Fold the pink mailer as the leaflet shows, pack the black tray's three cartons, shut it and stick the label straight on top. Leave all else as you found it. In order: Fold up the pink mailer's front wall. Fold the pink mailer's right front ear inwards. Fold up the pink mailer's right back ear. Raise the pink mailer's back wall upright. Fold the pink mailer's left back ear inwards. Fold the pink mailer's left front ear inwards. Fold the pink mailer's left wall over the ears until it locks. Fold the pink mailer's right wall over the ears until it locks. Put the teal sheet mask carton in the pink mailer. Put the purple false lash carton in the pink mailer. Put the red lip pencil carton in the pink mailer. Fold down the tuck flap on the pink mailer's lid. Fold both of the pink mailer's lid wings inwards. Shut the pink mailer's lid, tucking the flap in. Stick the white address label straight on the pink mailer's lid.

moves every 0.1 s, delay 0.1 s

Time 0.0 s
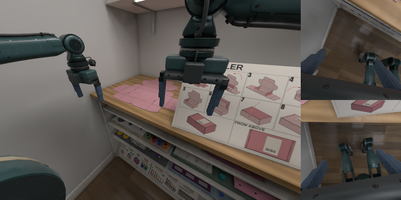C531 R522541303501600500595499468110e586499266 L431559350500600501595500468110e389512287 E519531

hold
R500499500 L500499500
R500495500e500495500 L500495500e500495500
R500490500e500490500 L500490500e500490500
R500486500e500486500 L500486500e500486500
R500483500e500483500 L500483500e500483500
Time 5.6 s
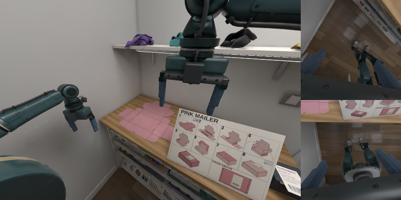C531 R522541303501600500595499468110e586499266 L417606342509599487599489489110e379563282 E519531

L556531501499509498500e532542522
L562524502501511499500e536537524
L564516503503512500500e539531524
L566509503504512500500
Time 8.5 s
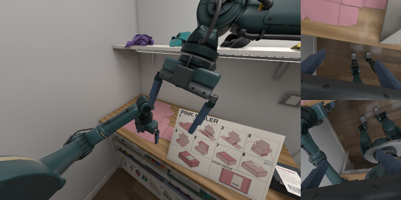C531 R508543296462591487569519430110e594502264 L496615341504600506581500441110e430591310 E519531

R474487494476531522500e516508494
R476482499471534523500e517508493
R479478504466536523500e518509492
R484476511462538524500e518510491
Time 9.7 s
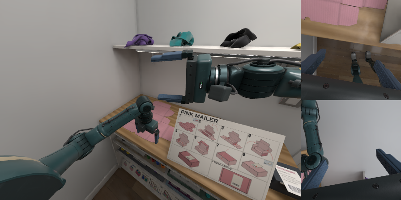C531 R507528323412512547492401511110e616515250 L496615341504600506581500441110e430591311 E519531

R557550525446541528500e514512485
R558558512448541526500e513511484
R557565499450542524500e512511485
R554569485452542522500e510510486
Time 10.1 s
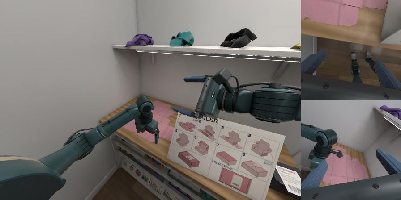C531 R532550332444534575554447565110e622521243 L496615341504600505581500441110e430591311 E519531

R550567472456541519500e509509486
R545564461459539516500e508508486
R539558453461537512500e507509488
R533551447464535509500e505507489
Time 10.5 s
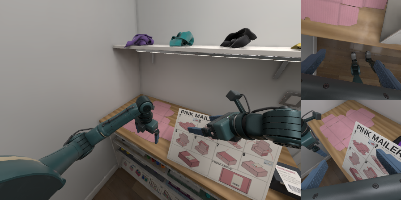C531 R553579319474571565594505533110e626526237 L496615341504600506581500441110e430591311 E519531

R527543444467532506500e504506490
R522533444470529503500e504506491
R517526446473525501500
R513520451477522500500
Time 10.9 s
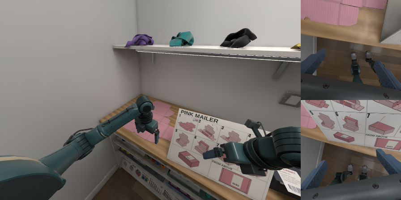C531 R564596298489592537597517486110e628528233 L496615341504600506581500441110e430591311 E519531

R510514458481518499500
R508509465484514498500
R506505473488510498500
R504503482491507499500
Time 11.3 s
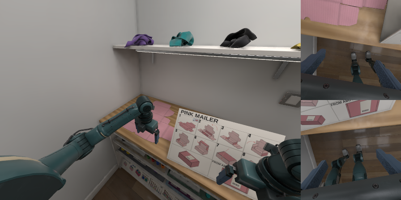C531 R569603278496599510589508455110e630530229 L496615341504600506581500441110e430591311 E519531

R502502490495504499500
hold
hold
hold
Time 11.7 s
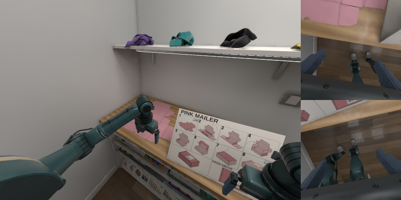C531 R570604273498600501585502448110e630530229 L496615341504600506581500441110e430591311 E519531

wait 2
R500500500 B503503501
B508508502
B514515503
B520520503
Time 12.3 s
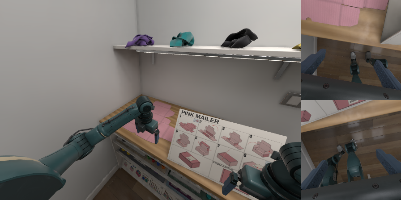C531 R570604273498600502586503448110e629530231 L496615342504600506581500441110e429591312 E519531

B525525504
B528529506
B531532507
B533534506
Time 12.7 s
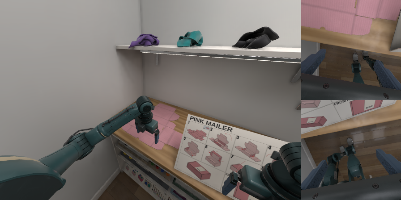C531 R570604273498600502586502448110e628530231 L496615341504600506581500441110e429591313 E519531

B534535506
B534535507
B533534507
B532533506
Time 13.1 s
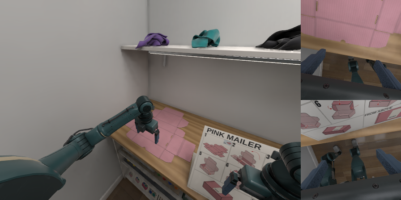C531 R570604273498600501586502448110e629530231 L496615341504600506581500441110e429591313 E519531

B529530506
B525526505
B520521504
B515515503
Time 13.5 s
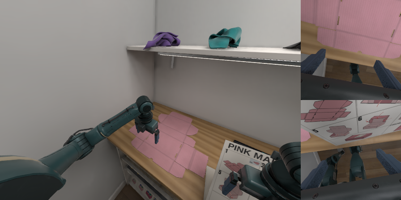C531 R570604273498600501586502448110e629530230 L496615341504600505581500441110e430591311 E519531

B510510502
hold
hold
hold
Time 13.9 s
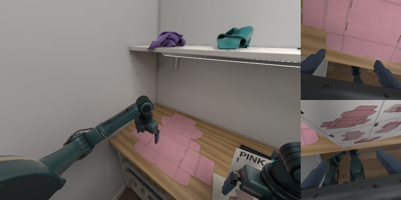C531 R570604273498600501586502448110e630530228 L496615341504600505581500441110e431591310 E519531

hold
hold
R482509514500500500496 L506509507e500494504
R464518525500500500486 L513518512500500500495e502488509
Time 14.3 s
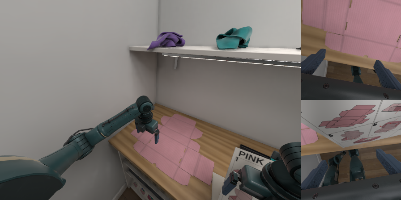C531 R570604273498600501586502448110e630530229 L496615341504600506581500441110e431591310 E519531

R455523528 L515522516e505486511
R453524524500500500485 L516520515500500500496e510491508
R453526521501500500500 L518518513e516498505
R454527522501500500489 L519518513500500499497
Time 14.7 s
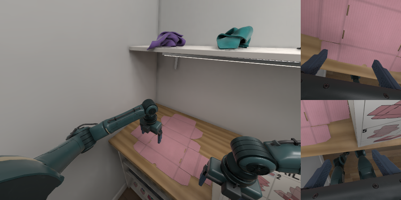C531 R550614285499600501586502448085e613532262 L503624348504600505581500441101e435587315 E519531

R456529524 L519519514
R458531526501500501491 L518518515501500500497
R460532526e458526531 L519518514501500500500
R461533526e458525527 L519518514
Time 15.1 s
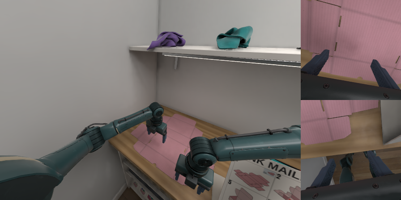C531 R531627295498600501586502448068e596542279 L511632354504600505581500441095e445587315 E519531

R461533527 L519518513
R463531525 L517517512
R477519515 L511510508
R493507505
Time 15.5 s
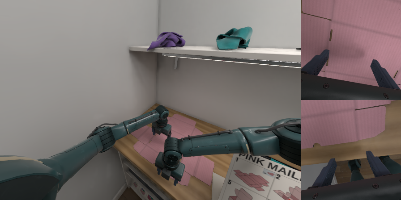C531 R514641305498600501586502448068e580553286 L519640359504600505581500441095e454587315 E519531

R500501501
hold
R500501501 L500502500
R501507503 L501512502
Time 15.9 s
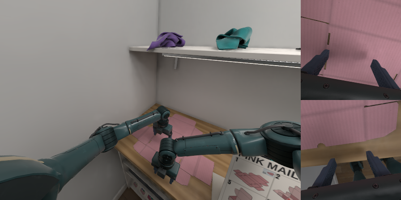C531 R514642306497600501586503448068e580553286 L519640360504600506581500441095e454587315 E519531

R501513505 L503521504
R501514505 L502519503
R501511504 L501513501
R501508503 L500510500
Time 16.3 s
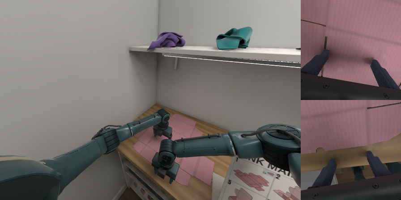C531 R514647308497600501585503448068e579557286 L520647361504600506581500441095e457588314 E519531

R501506502501500501500 L500509500
R501506501 L500512500500500499500
R501506502 L500515500
L500516500
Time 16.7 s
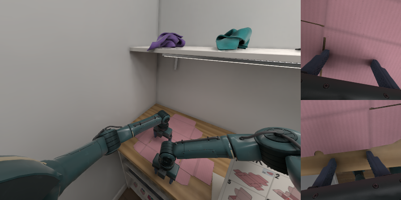C530 R515649309497600502585504448068e579559286 L520649362504600506581500441095e457589315 E519531

hold
hold
R502504505500499501500e499498501
R504503507e502497500
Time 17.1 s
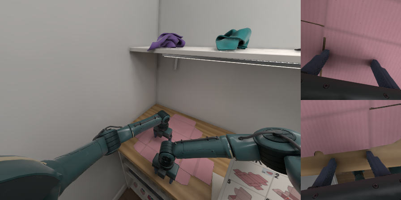C530 R515649309497600502586503448068e579558287 L520649362504600506581500441095e458589315 E519531

R505502509501499501500
R505501510501498501500
R504501507
hold
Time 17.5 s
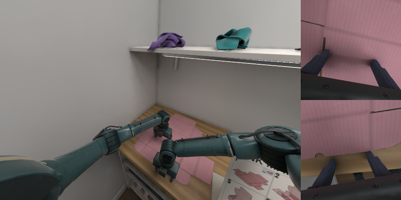C530 R516648311497600501586503449068e579558287 L520648362504600506581500441095e458589315 E519531

R503501506500499499500
R503500506499499497500
R502499506498500495500
R502498506498502494500
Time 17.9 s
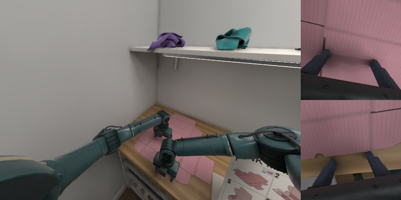C530 R516648311499600499586500449068e577558287 L520648362504600507581500441095e458589315 E519531

R502498507499506496500
R502499507500510498500
R501498506504511499500
R500497504509510500500
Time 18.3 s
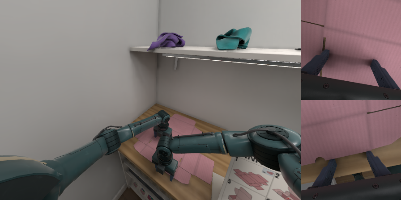C530 R516648312504600497581495442068e575558288 L520648362504600507581500441095e458589315 E519531

R502497506515505502500
R504498507516500504500e512488498
R505497508512495504500
R506496508507493502497
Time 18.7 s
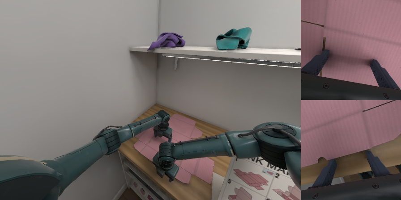C530 R516647312500599516578510438068e579554287 L521648363504600507581500441095e458589315 E519531

R507492508505494502500
R506489508504497504500
R503492504
R501498502501499501500
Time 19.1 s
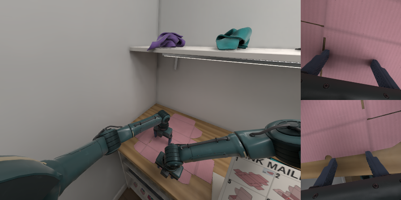C530 R518643314494597523581518445065e584551285 L520648363504600507581500442095e458589315 E519531

hold
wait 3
R501501502
R501502503
hold
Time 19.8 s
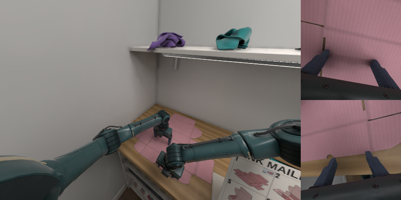C530 R518643314493597523582519446065e584551285 L521648363504600507581500442095e458589315 E519531

hold
hold
R498504498494503498503 L498516497
R496506494488505497500 L497516496
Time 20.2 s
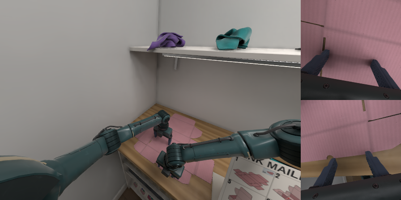C530 R518643313495598520581516444067e583552286 L520648363504600507581500442095e457589315 E519531

R494506493486505497500 L496516495
R494506494486505497500 L496516494
R496507495489504497500e485507504
R498507498494502498500e491504502
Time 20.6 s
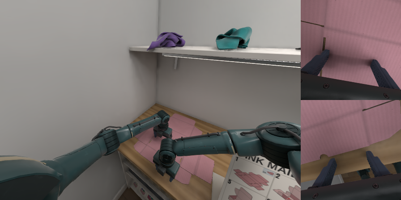C531 R515646310500600501577501436068e577555287 L520648362505600508581500442095e456589314 E519531

R500508501e495504501
R501509502
R503506505500501500500 L495516493
R505503506
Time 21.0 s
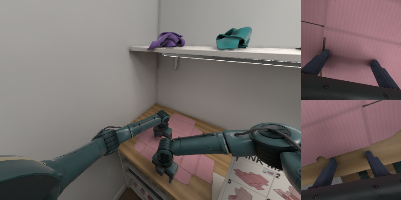C531 R515648310500600499577499436067e576556287 L520648362506599508581500441095e456589314 E519531

R506503508
R506503508
R506503508500502499500
hold
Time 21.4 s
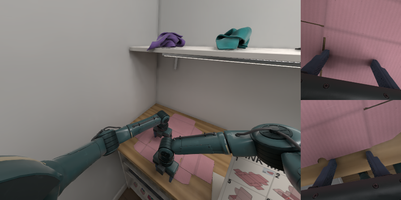C530 R516648311499600498577500436067e577557287 L520648362506599509581500441095e456589314 E519531

R506502508501502499500
R506501508502502499500
R506501508503503500500
R506500508503503501500
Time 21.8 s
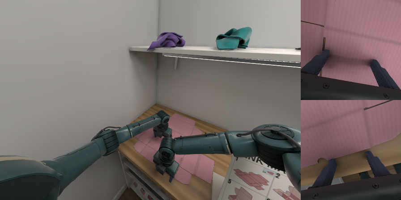C530 R516648311498600499577501436067e578557287 L520648362506599509581500441095e456589314 E519531

R506499508503503501500
R506498508504503500500
hold
hold
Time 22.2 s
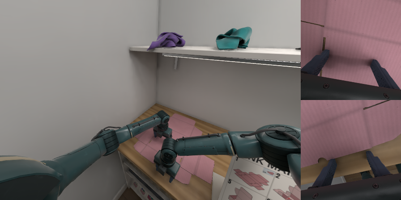C530 R516648311495600501577504436068e579556286 L520648362506599509581500441095e456589314 E519531

hold
R506499508503502500500
R505499507504501501500
R505499507505502501500 L496516495
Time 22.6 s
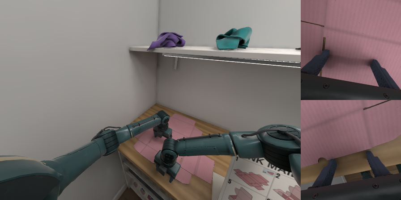C531 R516648311494600503577507437068e581556286 L520648362506599509581500441095e456589314 E519531

R505498507505503500500
R506498508508502500500
R506498508510500500500
R507498509509497500500
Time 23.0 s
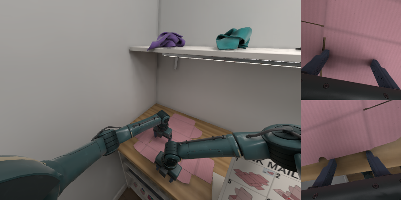C530 R516647311492599510577513438068e582555286 L520648362506599508581500441095e456589314 E519531

R508498510508495499500
R506498508507495498500
R506497509507497496497e497491502
R505494506505498497497
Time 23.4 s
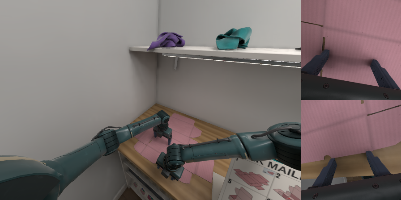C531 R518646314493597521581518445065e583552285 L520648362505600508581500441095e456589314 E519531

R502490503502498500500
R502493503
hold
hold
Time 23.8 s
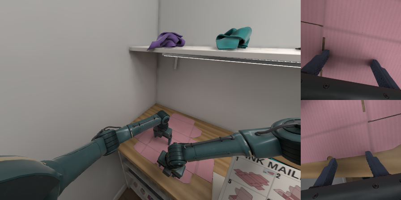C531 R519643314493597523582519446065e584550285 L520648362505600508581500441095e456589314 E519531

R501501502499487497500 L495517494
R502501503498474495500 L495519494
R501500504497470494500e493491503
R501501504497470494500e493491503
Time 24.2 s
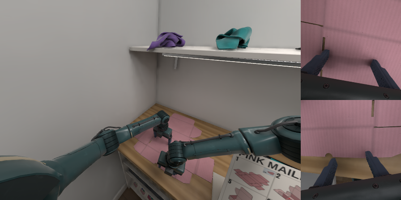C530 R519643315493598519596512473065e583548286 L520648362506599508581500441095e456589314 E519531

R501501504498469495500e494494503
R502501504498469494497e494495501
R502501503497470494500e494498502
R502501503497470494500
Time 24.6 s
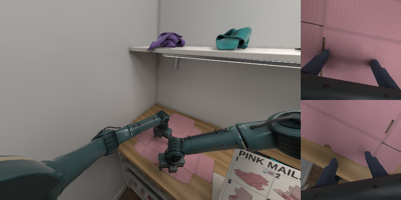C530 R520643316494599514599504513062e581546287 L520648362506599508581500441095e456589314 E519531

R502501504497470494500
R502501504498470494500
R501501504498470494500e492498502
R501501504497470494497e490499503
